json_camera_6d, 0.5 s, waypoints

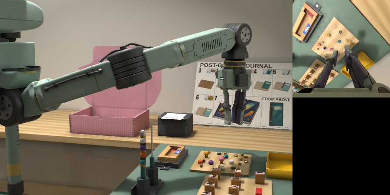R 258 61 1211, -1 99 15, 92 -5 40, 20. Camera 369, 0 -99 -14
{"arm": {"position": [0.258, 0.061, 1.211], "rotation": [-0.402, -0.137, 0.905, 0.916, -0.052, 0.399], "gripper": 0.020}}

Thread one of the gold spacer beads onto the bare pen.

{"arm": {"position": [0.293, 0.142, 1.192], "rotation": [-0.295, -0.134, 0.946, 0.955, -0.046, 0.292], "gripper": 0.020}}
